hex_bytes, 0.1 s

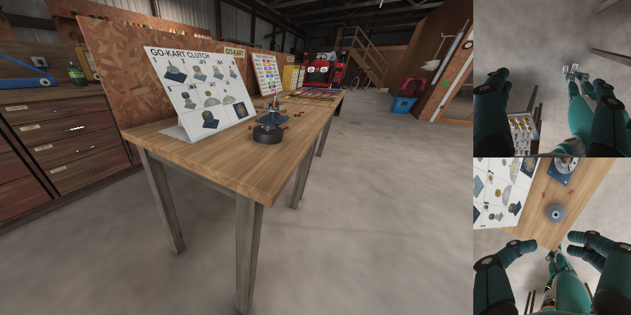R 87 -154 533, 1 100 0, 100 -1 -7, 42, tips 0 -30 130, 12 29 131, -12 29 130. L -489 -214 -111, 0 100 0, 70 0 72, 126, tips 0 75 145, 12 -74 147, -12 -74 147. Base. Head -46 30. Camera 212, 0 50 87, 100 0 0

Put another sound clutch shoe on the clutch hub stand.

800800800800800800AB98008008008008008008008008008008008008008008000008008008008008008008008008008B08AE7C7800800
